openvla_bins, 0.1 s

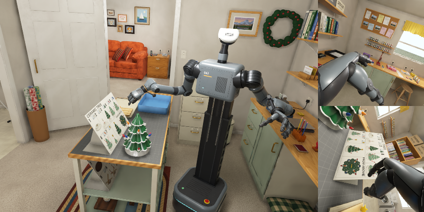R -224 -27 1627, -58 65 49, -57 11 -82, 20, tips 17 22 124, 26 72 126, 6 44 75, -13 40 67. L 579 114 1037, -77 58 -27, -44 -18 88, 96, tips 17 13 122, 29 -106 123, 6 -107 125, -18 -107 121. Base. Camera 836, 5 -91 -41

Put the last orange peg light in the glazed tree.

118 124 147 132 134 134 53 128 128 128 128 128 128 128 128 128 128 128 128 128 128 128 128 128 128 255 128 128 128 128 128 128 128 128 128 128 128 128 128 128 128
